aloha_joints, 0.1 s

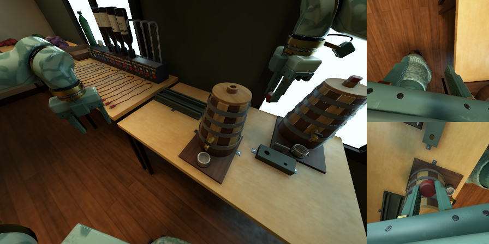R joints 120 27 -89 75 -123 128 -98, 579 -166 303, 1 0 -100, -98 -21 -1, 28. L joints 136 84 -113 123 -121 118 -130, 394 388 208, 0 -1 -100, 77 -64 1, 70. Torso joints 239. Base. Head 15 45. Camera 188 21 515, 68 18 -71, 25 -97 0
[2.366, 1.462, -1.977, 2.154, -2.116, 2.059, -2.276, 0.64, 2.090, 0.479, -1.559, 1.317, -2.146, 2.228, -1.715, 0.25, 0.239, 0.000, 0.000, 0.000, 0.256, 0.788]

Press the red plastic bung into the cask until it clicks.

[2.365, 1.462, -1.977, 2.153, -2.115, 2.057, -2.277, 0.64, 2.166, 0.324, -1.565, 1.151, -2.139, 2.303, -1.764, 0.17, 0.239, 0.000, 0.000, 0.000, 0.256, 0.788]
